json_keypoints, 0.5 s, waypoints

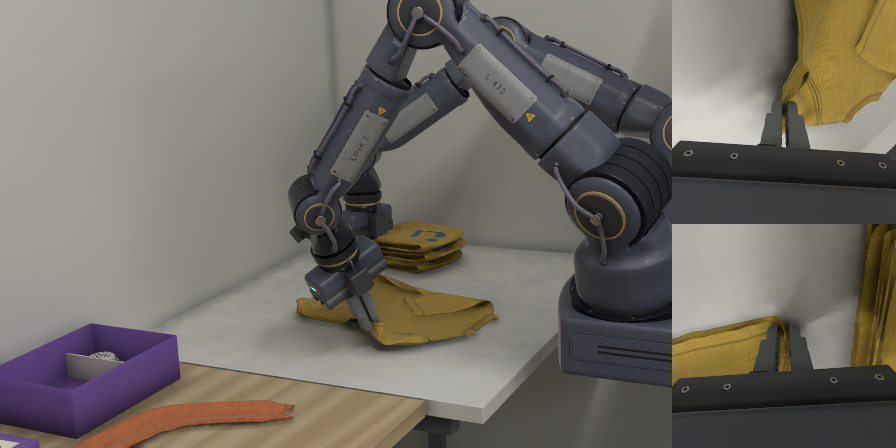R 619 -143 796, 1 0 -100, -23 -97 0, 11. L 449 172 826, -10 -44 -89, -50 -75 43, 4. Base. Camera -308 1589 1362, 48 -85 -23, -87 -48 -5
{"right": {"points": [617.7, -143.1, 915.7, 622.2, -128.5, 795.7, 615.1, -158.3, 795.7]}, "left": {"points": [461.6, 225.7, 933.0, 443.1, 163.5, 831.4, 455.0, 181.4, 821.1]}, "base": [0.0, 0.0, 0.000]}

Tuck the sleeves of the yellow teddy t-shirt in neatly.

{"right": {"points": [619.1, -138.1, 912.4, 622.1, -127.6, 792.4, 617.0, -148.7, 792.4]}, "left": {"points": [461.6, 225.8, 933.0, 442.8, 163.0, 831.7, 455.5, 182.0, 820.8]}}
